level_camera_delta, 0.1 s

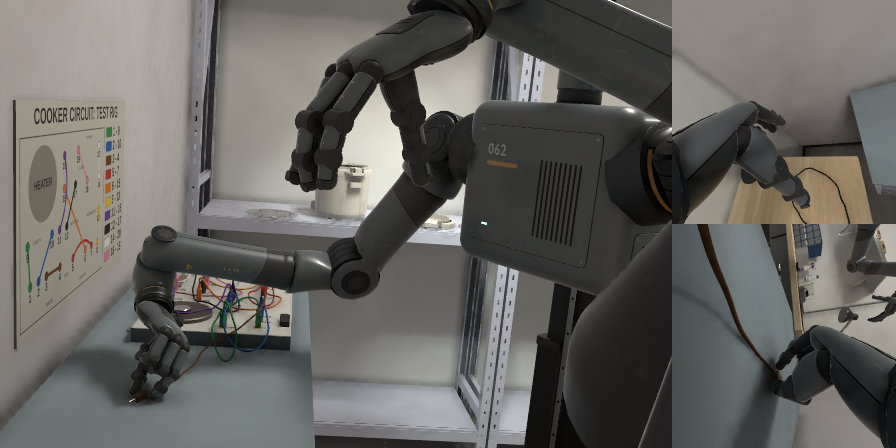R -260 450 993, -28 72 -63, 78 -21 -59, 6, tips 16 30 124, 25 63 125, 6 44 74, -13 40 67. L 29 51 562, 0 100 0, 84 0 55, 96, tips 17 13 122, 29 -106 123, 6 -107 125, -18 -107 121. Base. Camera 468, 1 17 99, 100 -8 0

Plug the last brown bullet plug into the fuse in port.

R500503500500500500501t500500500i500500500m500501499r500500500 L500500500 B500500500
